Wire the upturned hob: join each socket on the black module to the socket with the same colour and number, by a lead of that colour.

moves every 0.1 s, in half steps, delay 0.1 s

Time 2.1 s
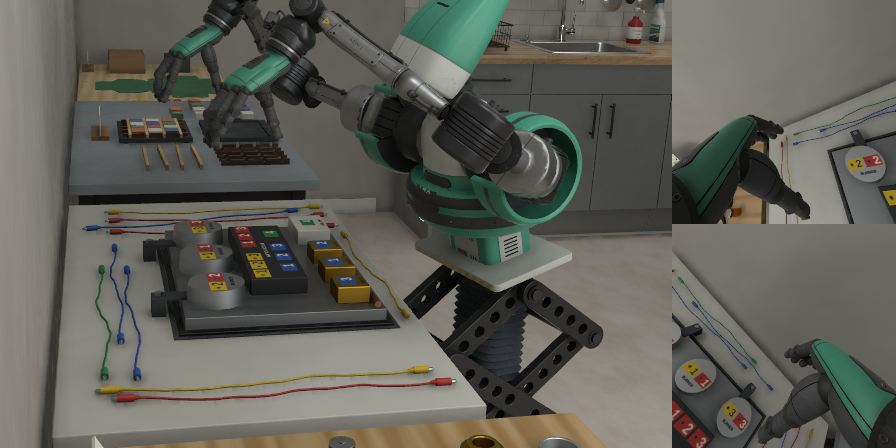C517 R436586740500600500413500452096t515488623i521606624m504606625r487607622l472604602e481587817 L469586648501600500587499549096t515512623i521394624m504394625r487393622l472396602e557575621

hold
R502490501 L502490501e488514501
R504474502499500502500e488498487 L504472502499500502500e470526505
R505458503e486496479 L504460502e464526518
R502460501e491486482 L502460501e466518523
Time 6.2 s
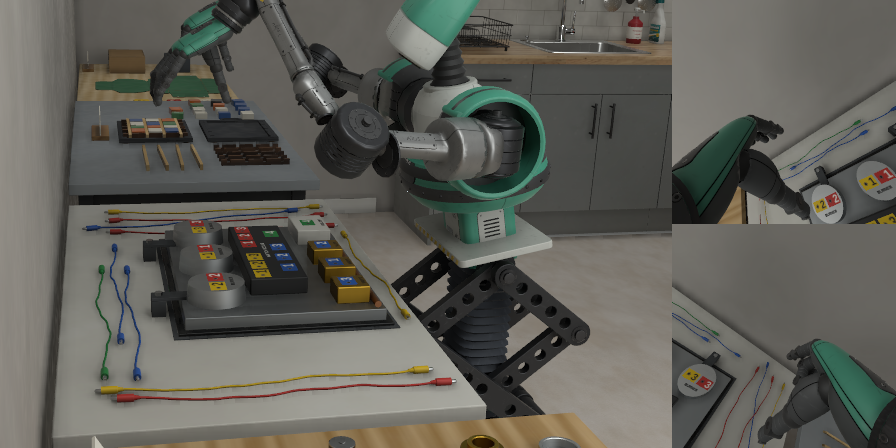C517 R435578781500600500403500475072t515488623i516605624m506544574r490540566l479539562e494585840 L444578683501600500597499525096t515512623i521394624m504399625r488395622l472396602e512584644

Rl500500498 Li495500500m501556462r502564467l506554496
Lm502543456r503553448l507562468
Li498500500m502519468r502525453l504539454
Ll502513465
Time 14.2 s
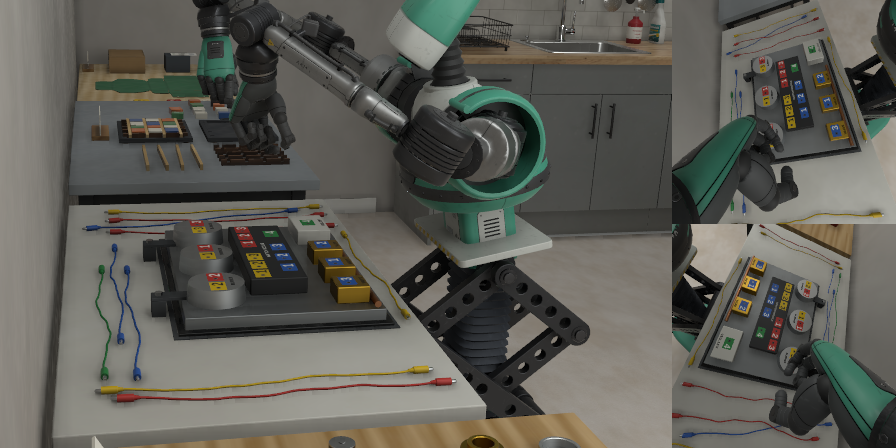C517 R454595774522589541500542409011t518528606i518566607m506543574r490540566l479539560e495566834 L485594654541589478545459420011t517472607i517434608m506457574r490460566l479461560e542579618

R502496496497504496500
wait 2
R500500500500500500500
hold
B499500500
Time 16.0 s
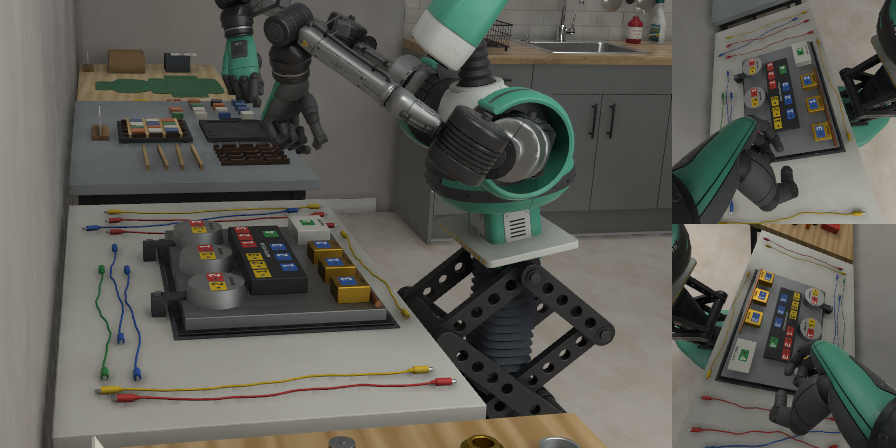C517 R468594774524589539499541409011t518528606i518566607m506543574r490540566l479539560e508566835 L498594655541589478545460420011t517472607i517434608m506457574r490460566l479461560e555579619

hold
hold
hold
R516486504 L515486505t500499500
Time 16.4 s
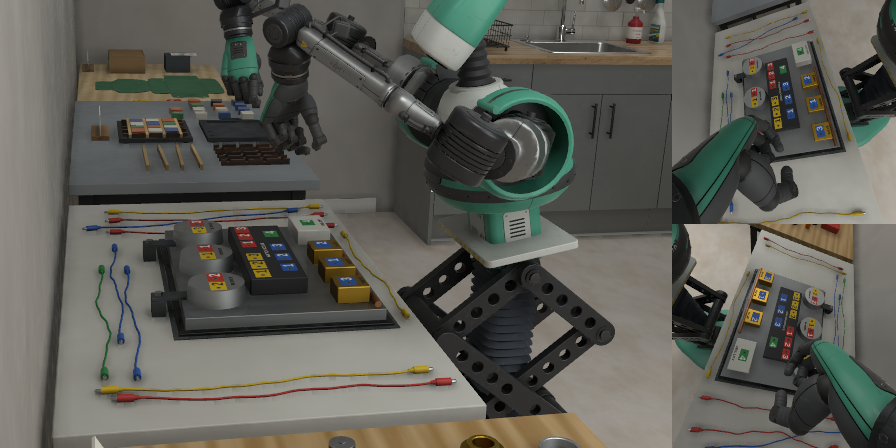C517 R467595774524589539499541409011t518528606i518566607m506543574r490540566l479539560e508566835 L497594655541589478545459420011t517472607i517434608m506457574r490460566l479461560e555579619

R530478506500498500500t500504499i501496499m500500499r500500499l500500499 L529478514500502500500t500496499i500503499m500500499r500500499l500500499
R562480516499486497500t500501500i500499500m500500499r500500501l501500500 L554480530503516499500t500499500i500501500m500499500
R591490524496470494500t500505498i500495498r500500499l500500499 L581490543506530496500t500497499i500503499m500500499
R607510527494452490500t499499501i499501501m500500501r500500501l500500501e536524545 L597510552510548494500t500501500i500500501m500500501
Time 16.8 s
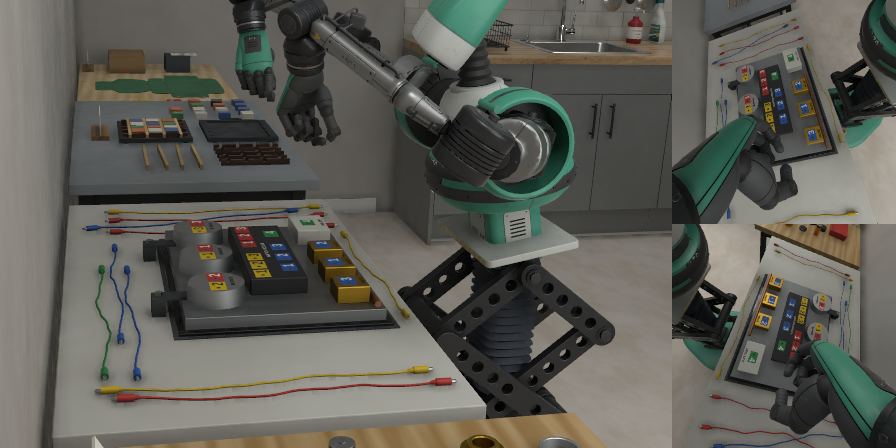C517 R478591777522589541510539409008t518530606i518564607m506543574r490540566l479539559e512568840 L508591661539589475536461415009t517469606i518436607m506456574r490460566l478461559e558579617

R610532527493438487500t500499501m500500501e531530540 L600532555511562492500r500500501l500500501
R602556525495432484500e525536535 L589558550513568488500
R590574521497432483500e518536527 L577578543512568486500
R574592517498432481500e511532519 L564594537510568485500
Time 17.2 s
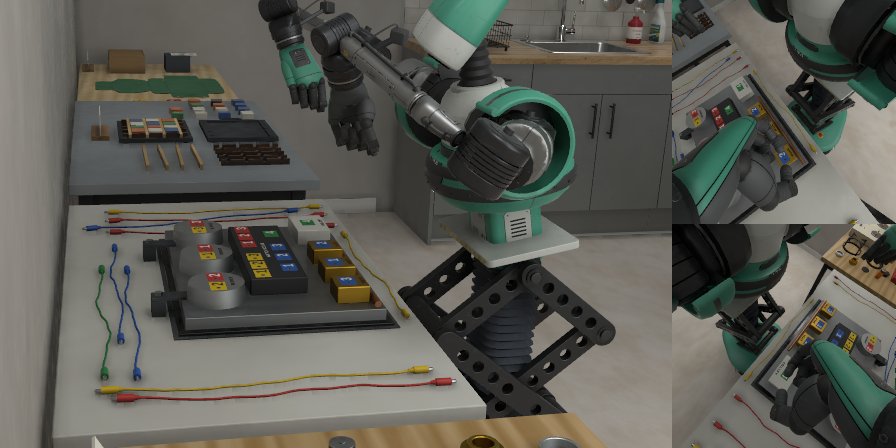C517 R499601783510589545554533422009t518529606i517565608m506543574r490540567l478539560e518574848 L527602671531589466490467406009t517470606i518436608m506457575r490460566l478461560e562585615

R561604513500432482500 L554602530508570484500l501500500
R548612511502432483500 L542610524506570483500e476540508
R538616508505430485500 L533614519505570482500e466538514
R529618506508430484500 L524616514502570483500e459524519
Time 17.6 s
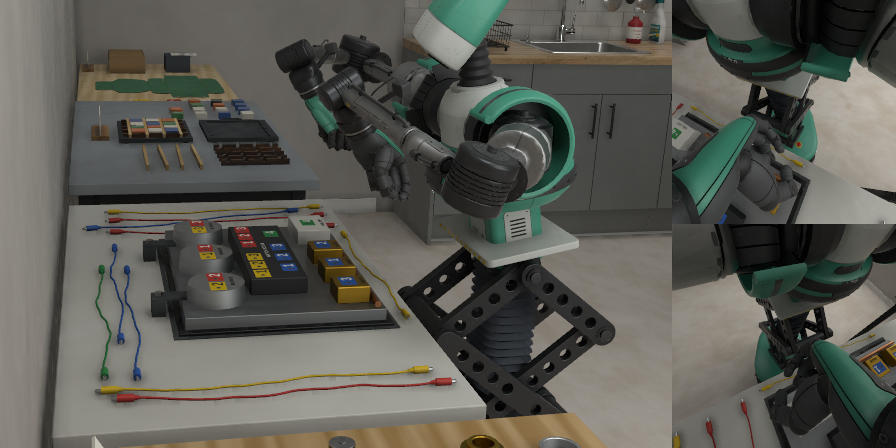C517 R510625786497587548588525460009t518529607i517565608m506543574r490540567l478539560e515580847 L536625676521587456441475423009t517470606i518436608m506457575r490460566l479461560e557593616

R522618505509432487500 L519616512499568484500e452504525
R518620505508436488500 L515618510497566485500e442490531
R514620503510440489500 L512618506496560487500e438488538
R508608502508454493500 L508608502498546490500e451508535
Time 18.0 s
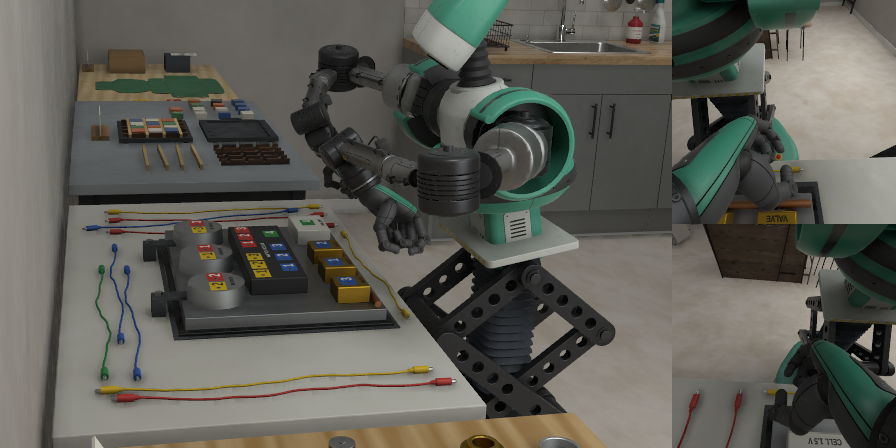C517 R513650787482585550598516507009t518529607i517565608m506543574r490540567l478539560e503586837 L539650678508584447410483461009t517470606i518436608m506457575r490460567l479461560e545593623

R504592500504472497500 L504592500498530495500e467526526
R504568500501486498500 L504568502499514497500e480530517
R503542499500494500500 L502542501500506500500
R500518500 L500520500
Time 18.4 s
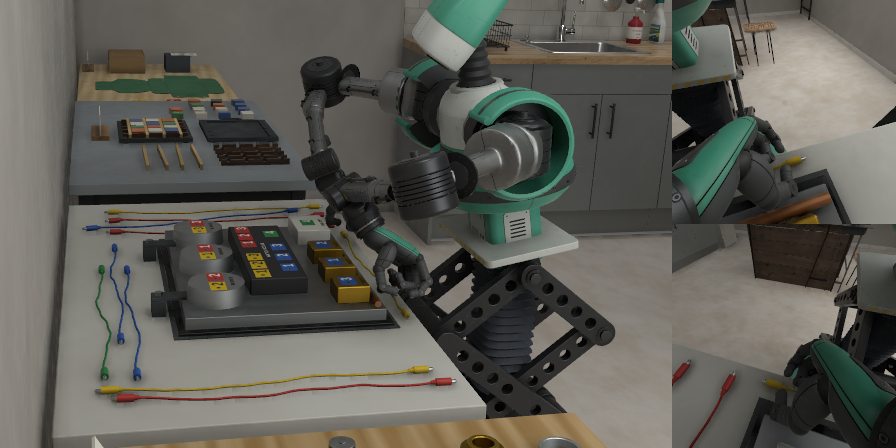C517 R514666787477584549597514522009t518529607i517565608m506543574r490540567l478539560e498591830 L539665678502584445404486474009t517470606i518436608m506457575r490460567l479461560e540598627

hold
Rt499500500
hold
R499500502
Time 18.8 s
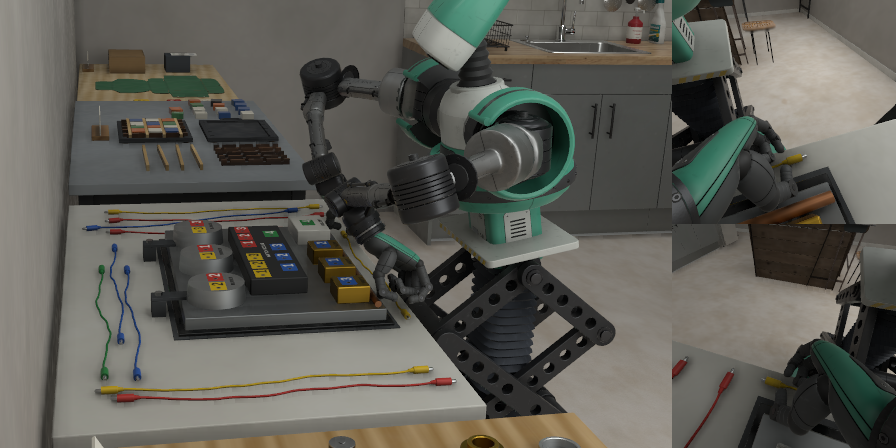C517 R514666787477584549597514522009t518529606i517565608m506543574r490540567l478539560e498592830 L540666678502584446404486474009t517470606i518436608m506457575r490460567l479461560e540599627

R500504504
R501506507500498500500
R500500500500500500500
hold
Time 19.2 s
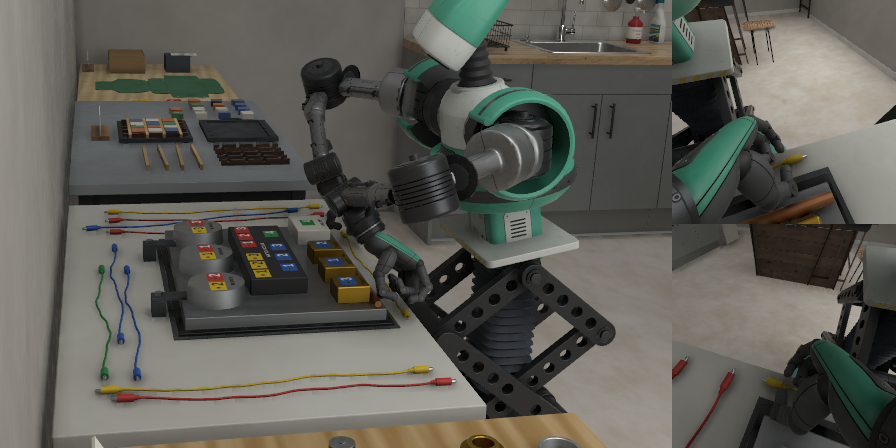C517 R514666787476584549596515522009t518530606i517565608m506543574r490540567l478539560e499592831 L540666678502584446404486474009t517470606i518436608m506457575r490460567l479461560e540599627

Rt499499500
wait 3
R498502499
Rt499501501i500497500
Rt500504501i501495500
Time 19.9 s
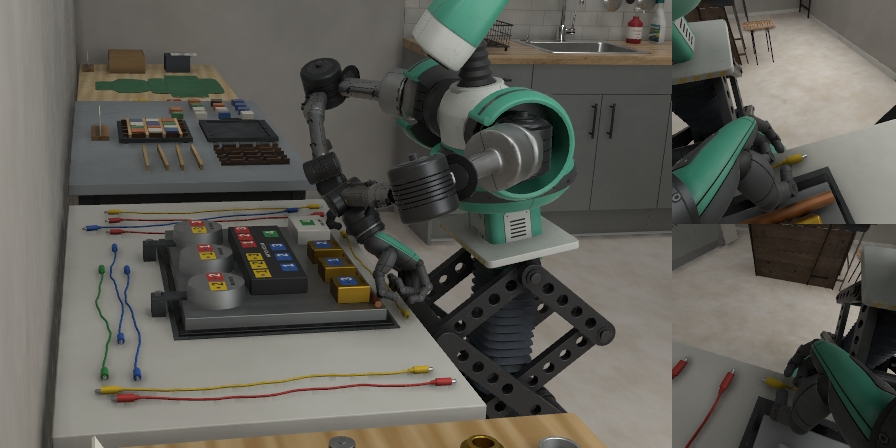C517 R514666787476584549596515522009t518530606i517565608m506543574r490540567l478539560e498592831 L540666678502584446404486474009t517470606i518436608m506457575r490460567l479461560e540598627

R500504500i501495500
Ri501495500
Rt499502500i500495500
Ri500495500
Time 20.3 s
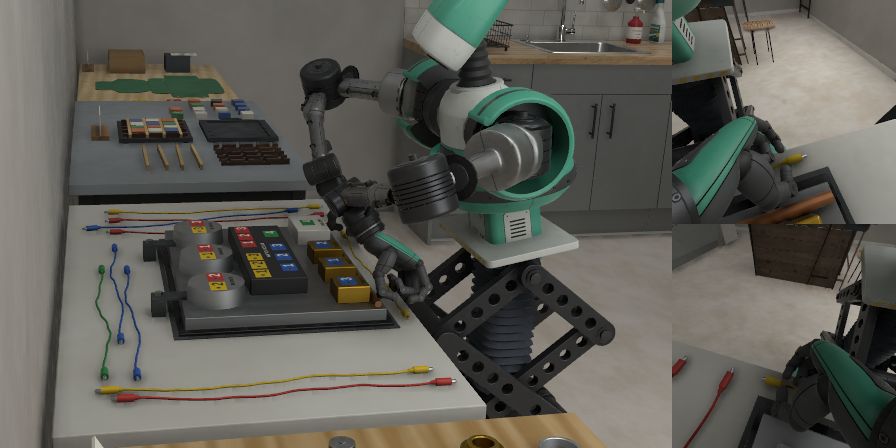C517 R514667787476584549596515522002t518534607i519559608m506543574r490540567l478539560e498592830 L539666678502584446404486474009t517470606i518436608m506457575r490460567l479461560e540599627

Rt500502500i501495500
Rt500503499i501495499
R500498500500498500500t500503499
Rt500503500
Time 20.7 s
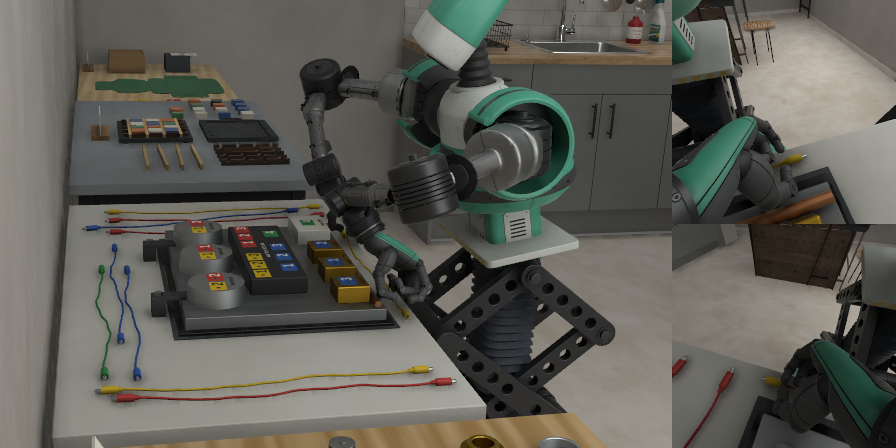C517 R514667787476584549596514522000t518537607i519553608m506543574r490540567l478539560e498592830 L539666678502584446404486474009t517470606i518436608m506457575r490460567l479461560e540598627

Rt500503500i500499500
R500500500t500504500
Rt500505500i500499500
Rt500501499i500498499m500500499r500500499l501500499
Rt500502498i500496498m500500498r500500497l501500498
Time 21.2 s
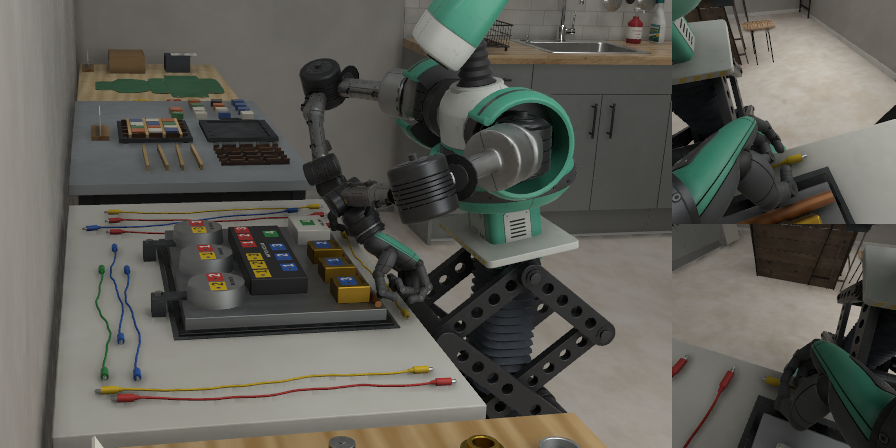C517 R514667787476584549596515523000t517541607i519552608m506543574r490540566l478539560e498592830 L539666678502584446404486474009t517470606i518436608m506457575r490460567l479461560e540598627

Rm500500497l501500497
Rm500500497r500500497
Rm500500497r500500497l500500498
Rm500500497l500501498
Rr500501498
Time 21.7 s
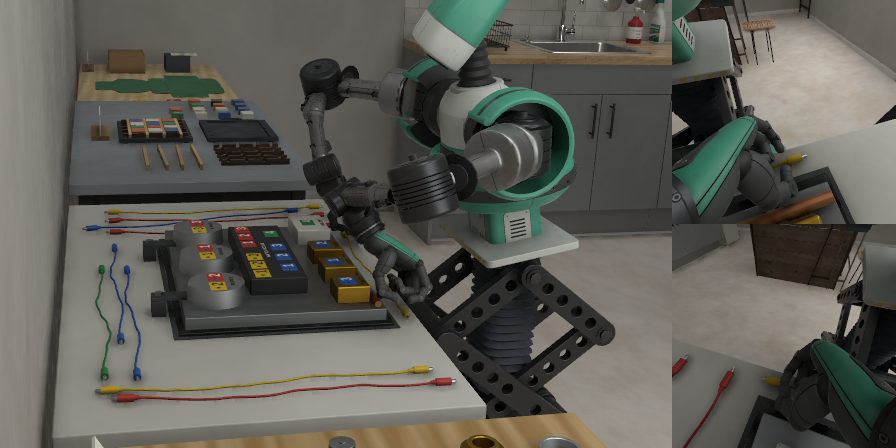C517 R514667787476584549596515523000t517540606i519551608m507544569r490540562l479540556e498592830 L539666678502584446404486474009t517470606i518436608m506457575r490460567l479461560e540598627

hold
Rt501499499i500502499m500500501r500501500
Rt500493501i499509500m500500502r500500502l500500502
Rt500490500i498513500m500501504r500498503l500500503
Rt500491501i498512501m500500502r500499503
Rm500500502
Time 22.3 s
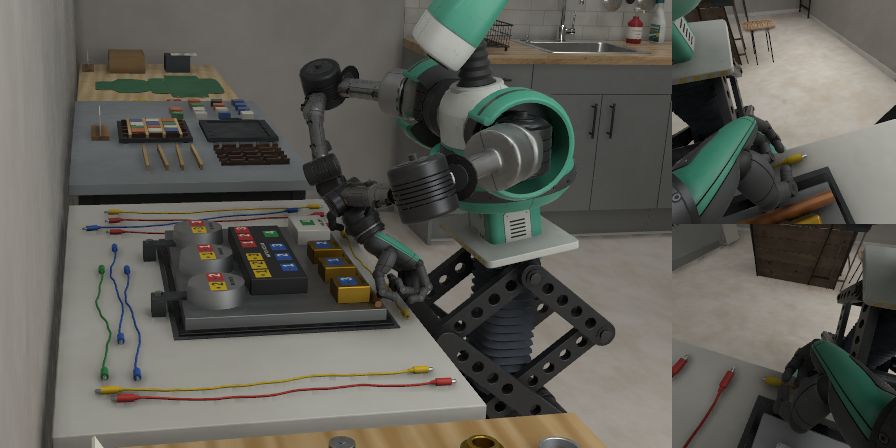C517 R514667787476584549596514523004t517533606i518561607m507544572r490540564l479540557e498592830 L539666678502584446404486474009t517470606i518436608m506457575r490460567l479461560e540598627

Rm500500502r500500502l500499501
Rt500496501r500500502
Ri500499500
R499504506500504500500i500499500l501500501
R500510513500508500500t499496501
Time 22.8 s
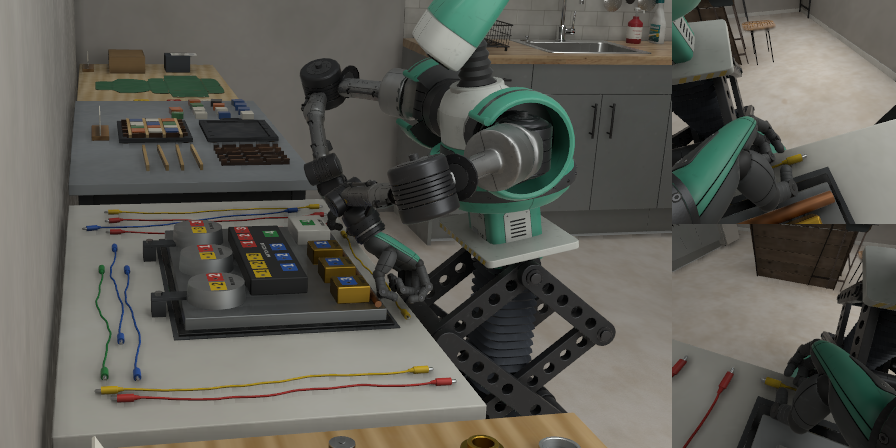C517 R514667787476584549596515523008t518531606i517565608m507544574r490540566l478539559e499592831 L540666678502584446404486474009t517470606i518436608m506457575r490460567l479461560e540598627

R498514517499508502500t499496501
R498512517499506502500
R499508511500504500500
Rt500496501
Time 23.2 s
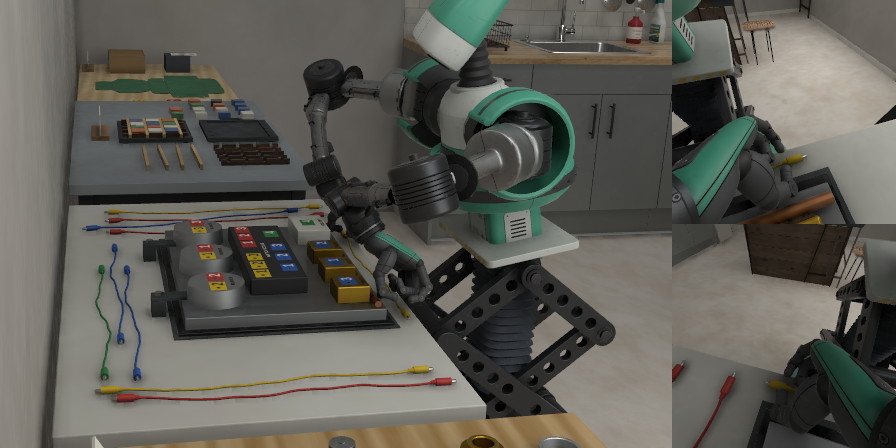C517 R515669790477584549597516518010t517529606i517565608m507544574r490540566l479539560e501593834 L540666678502584446404486474009t517470606i518436608m506457575r490460567l479461560e540598627

hold
Rt500497500
Rt500499500i500498500
R497502501i500498499
R497504501502498501500t500503499i501496498m500500499r500501498l500500499
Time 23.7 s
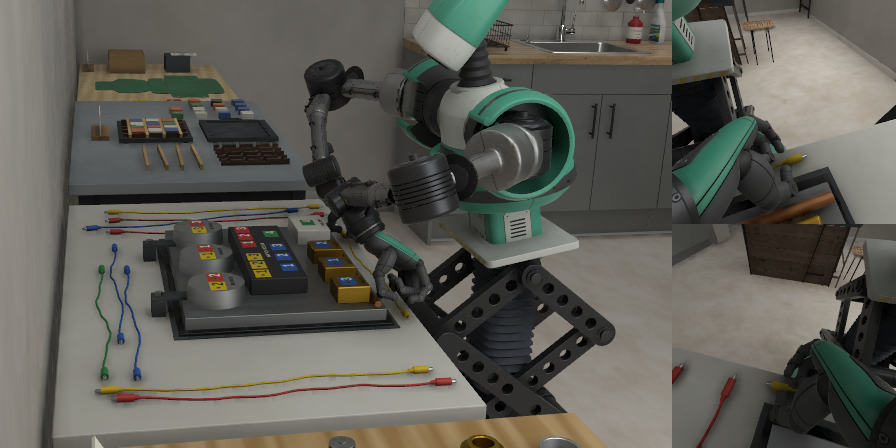C517 R515669790477584549597516518009t517529606i518563608m507544574r490540566l479539560e501593834 L540666678502584446404486474009t517470606i518436608m506457575r490460567l479461560e540598627

R497506501502494501500t500506498i501493497m500500497r500500497l500500497
R500506500501494498500t500508497i501492497
R500506500501494498500t500500501i499502501m499500502r500500501l500500501
R500504500i499505502m499500502l500500502
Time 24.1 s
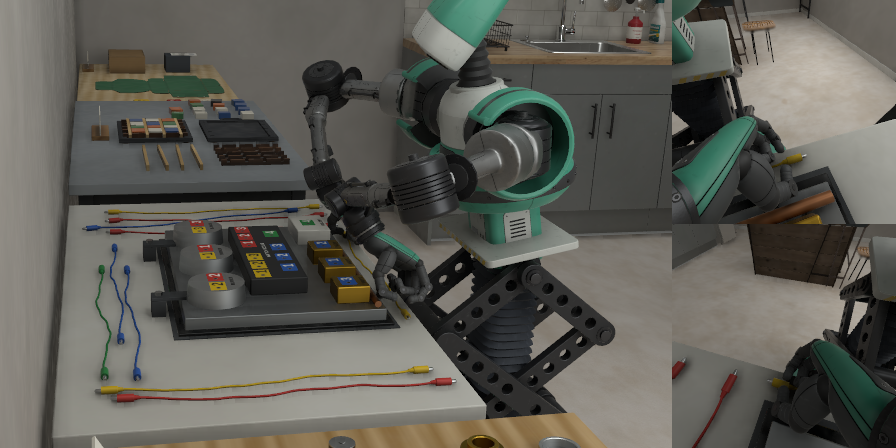C517 R514670790476584549596515522002t518534605i519558606m507544572r490540564l479539557e500594833 L539666678502584446404486474009t517470606i518436608m506457575r490460567l479461560e540598627

R502502501500498500500t500496502i499506503
Rt500498501i500503501m500500501
R500500500
Ri499502501
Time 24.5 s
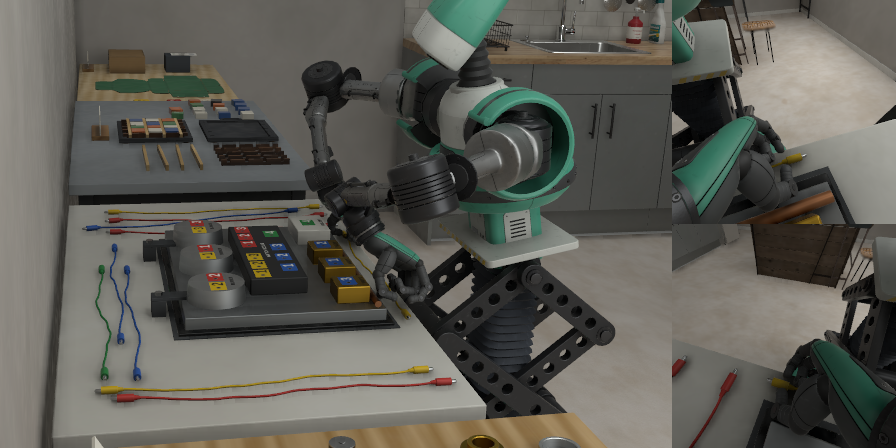C517 R514671790475584549596515523007t517531607i518562607m506544574r490540566l479539559e500594833 L539666678502584446404486474009t517470606i518436608m506457575r490460567l479461560e540598627

hold
hold
hold
hold
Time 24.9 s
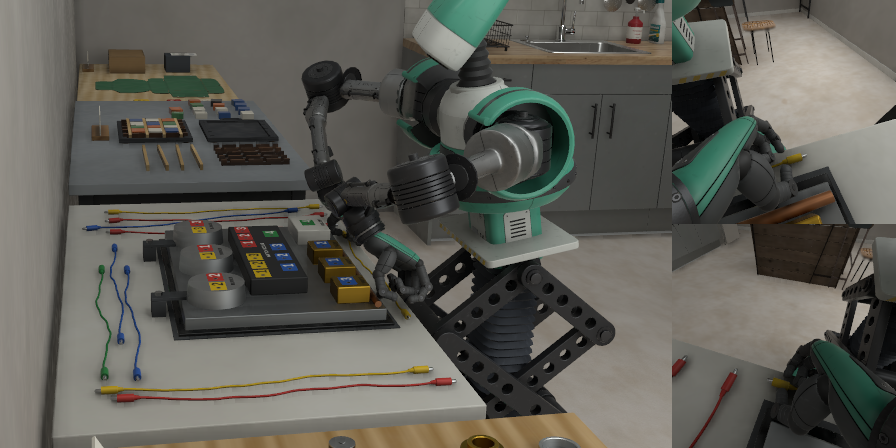C517 R514671790475584549596515523007t517531607i518562607m506544574r490540566l479539559e500594833 L539666678502584446404486474009t517470606i518436608m506457575r490460567l479461560e540598627

R500504500
Rt500503500i500499501
R500504500t500505500i500496501
hold
Ri500496501
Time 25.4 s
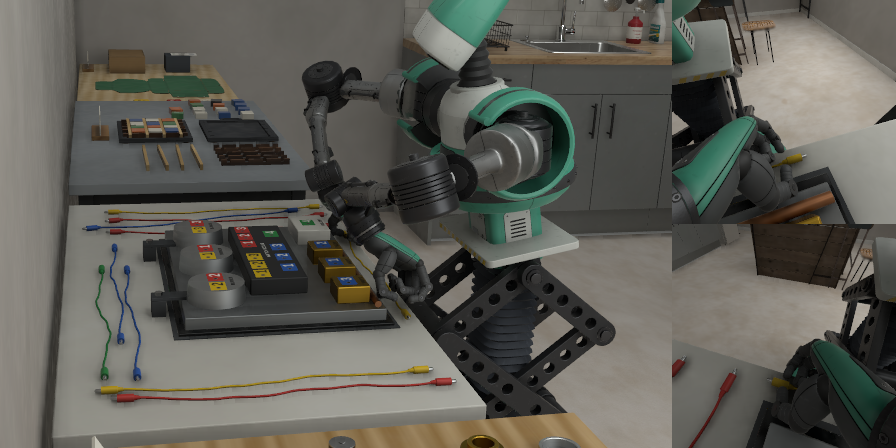C517 R515671790475584549596515523002t518535607i518559607m506544574r490540566l479539559e500594832 L540666678502584446404486474009t517470606i518436608m506457575r490460567l479461560e540598627

Rt500497500i500496501
Rt500499499i500499500
Rt501503497i501497498m500500497r500500498l500500498
Rt501509495i501496497r500500497
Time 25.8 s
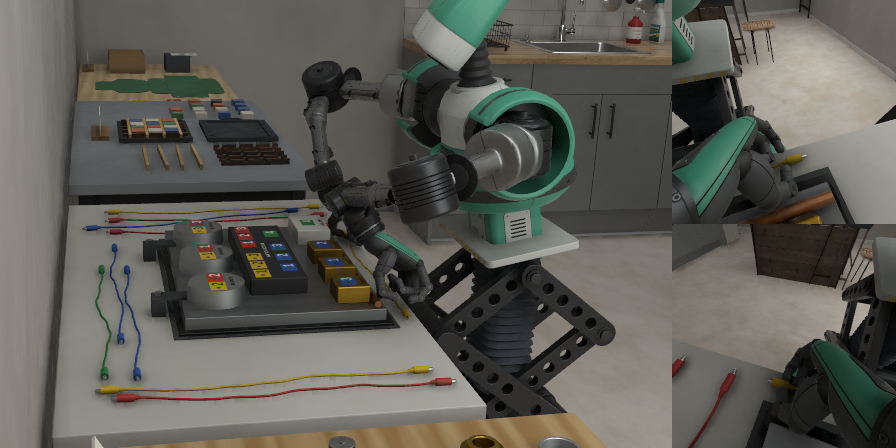C517 R515671790475584549596515523001t518534606i519557607m506544574r490540566l479539559e500594832 L540666678502584446404486474009t517470606i518436608m506457575r490460567l479461560e540599627

Ri501495497m500500497l501500497
Rt500508497i501493497m500500497r500500497
Rm500500497r500500497l501501498
Rm500500497l500500498
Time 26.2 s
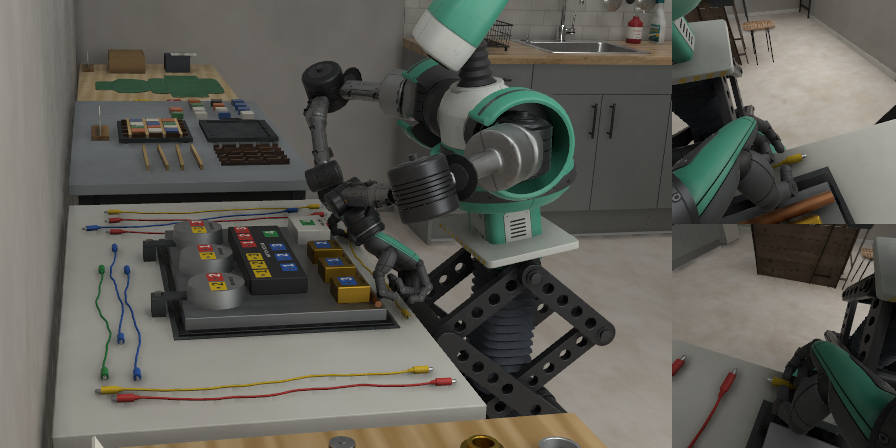C517 R515671790475584549596515523000t518535606i519557607m506544570r490540562l479540556e500594833 L540666678502584446404486474009t517470606i518436608m506457575r490460567l479461560e540598627

Rm500500497r500500497l500500498
R500500500500500500500m500500497l500500498
hold
Rm500500497r500501497l500501498
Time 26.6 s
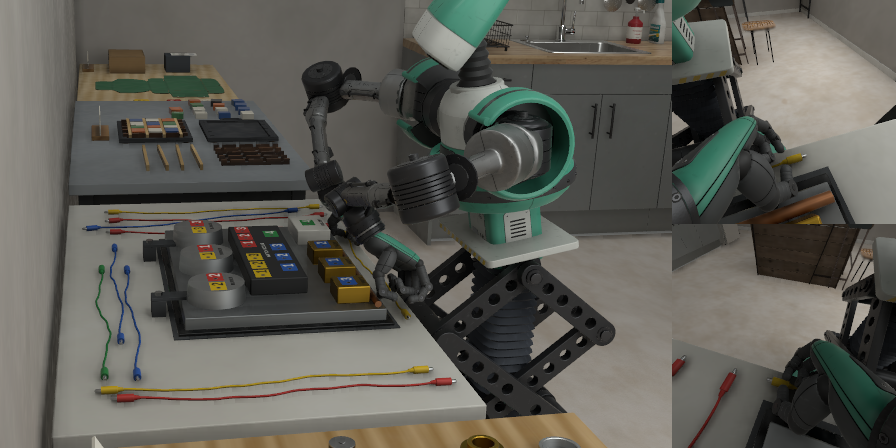C517 R515671790475584549596515523000t518535606i519557607m506544566r491540559l479540554e500594833 L539666678502584446404486474009t517470606i518436608m506457575r490460567l479461560e540598627

hold
R500500500
Rm500501498r499501499l500501499
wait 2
Rr500501499
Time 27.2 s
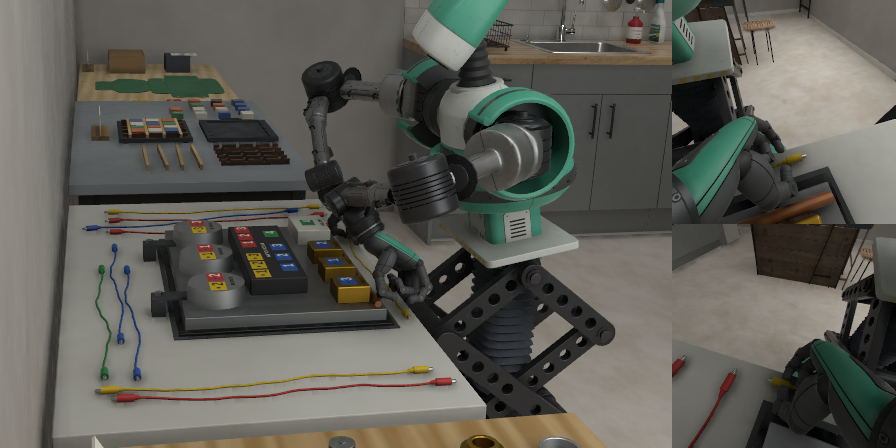C517 R515671790475584549596515523001t518535606i519557607m506545562r490542557l478542551e500594833 L539666678502584446404486474009t517470606i518436608m506457575r490460567l479461560e540598627

Rt500504498i500496498
Rt500499500i500501500r500499500
Rr500499501
Rt500498500i500502500
Rt500497500i500503500
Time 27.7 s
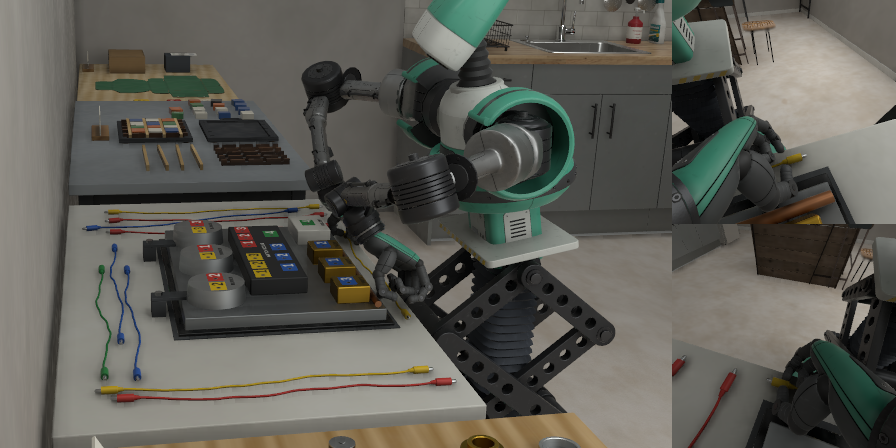C517 R515671790475584549596515523002t518534606i519558607m506545562r490541557l478542551e500594832 L539666678502584446404486474009t517470606i518436608m506457575r490460567l479461560e540598627

hold
Ri499503500
Rt500501500
R500502500500500496500t500501500i499502501
R500506500501500489500i500502501m500499503r500500502l500499502
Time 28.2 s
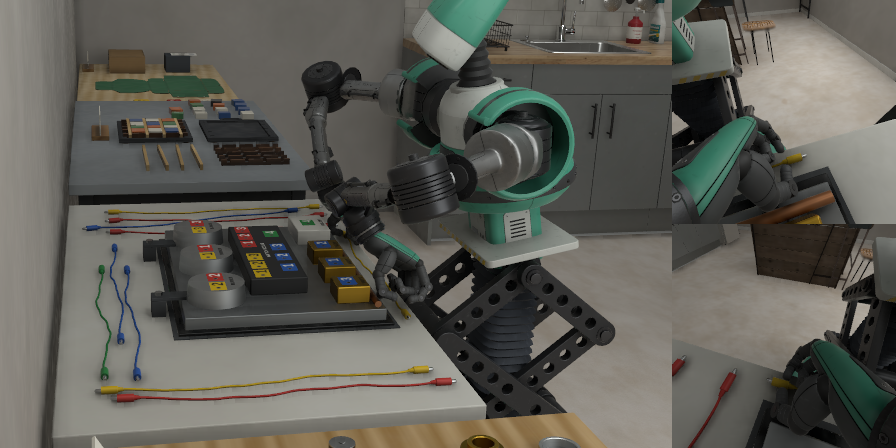C517 R515671790476584549596515523006t518532606i518560606m506545562r490541557l478542551e500594832 L539666678502584446404486474009t517470606i518436608m506457575r490460567l479461560e540598627

R500508500503500490500t500505500i500497501m500499512r500499509l501497508
Ri500497502
Rm500500508
Rt499499500i500501501
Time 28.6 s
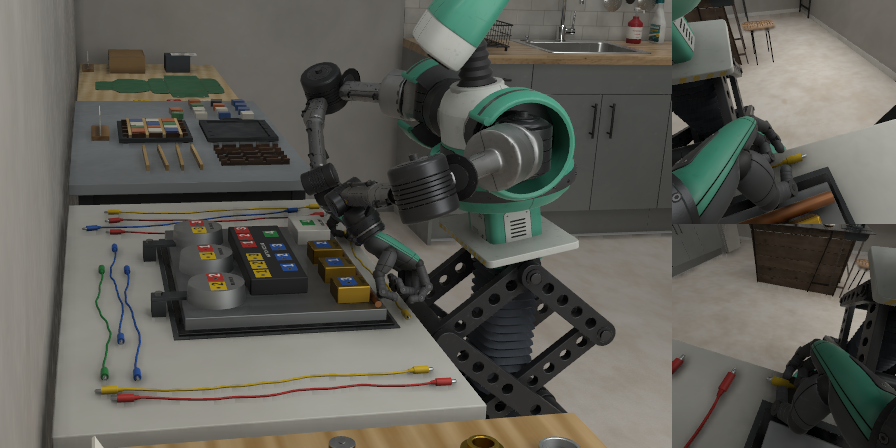C517 R515671790480584550597509523001t519535607i519558607m506543573r490540565l479539559e499595831 L540666678502584446404486474009t517470606i518436608m506457575r490460567l479461560e540598627

Rt499502498i500499499m500500499r500500499l500501500
Rt500506496i501496498m500500497r500500497l500500498
Rt500507496i501494497
Ri501494498m500500497r500500497l501500497
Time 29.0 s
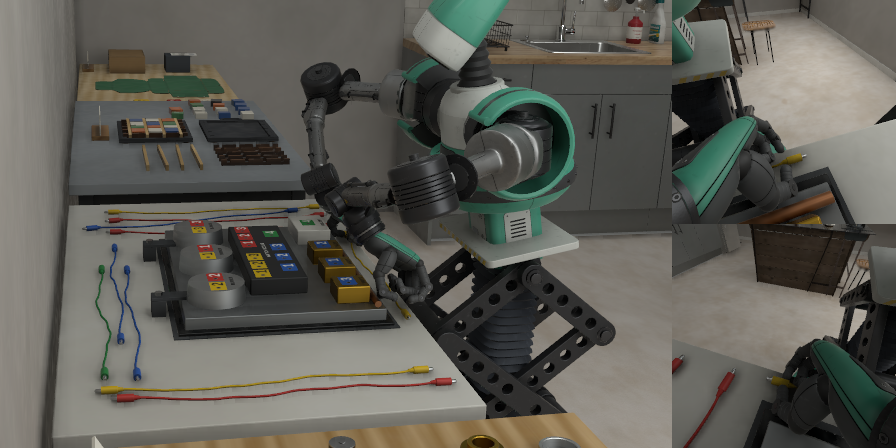C517 R515671790480584550597509523000t518535605i519558606m506544572r490540564l479539558e499595832 L540666678502584446404486474009t517470606i518436608m506457575r490460567l479461560e540599627

R496504503500500500500t500507497i501493498m500500497r500500497
Rm500500497l501501497
Rm500500497r500500497
hold
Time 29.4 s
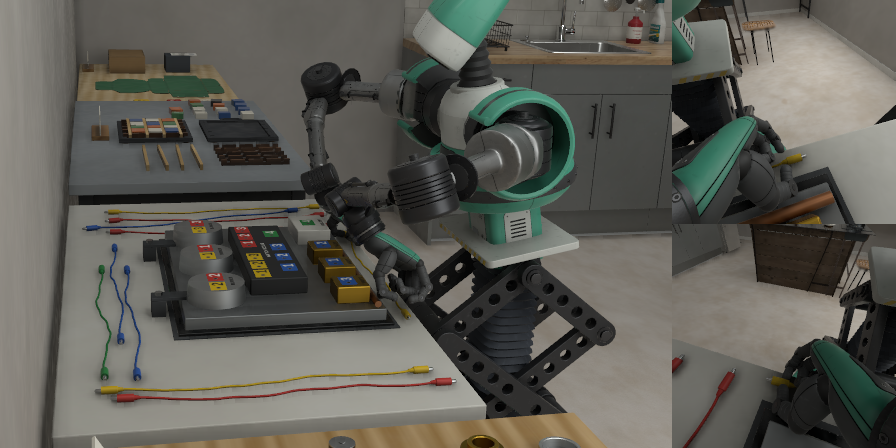C517 R515671790480585550597509523000t518536606i519557606m506544568r490540561l479540555e499595832 L540666678502584446404486474009t517470606i518436608m506457575r490460567l479461560e540598627

R497506501m500500497r500501497l500500498 Li500501499
L500502500t500499500i500502499m500500499r500500499
L502504496501500498500t501496499i501505498m500500498r500500498l500500498
Rm500501497r500501498l500501498 L503504495t500498500i500502500m500500499r500500499l500500499
L503504495501502498500t500495499i500504499m500500498r500500498l500500498
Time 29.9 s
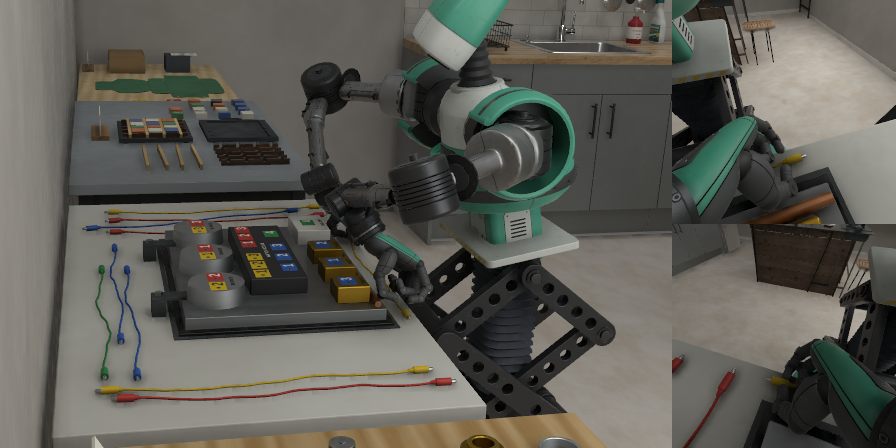C517 R515671790480585550597509523000t519535606i519557606m506544565r490541558l479540553e499595832 L540667677503584446404486474006t518468606i518439607m506457573r490460565l479461559e541599627

L504504496500502496500t500501501i500498501m500500501r500500501l500500501
Rr499501499l500501499 L504504496i500498501
L503504495501500498500
L503504495501502498500
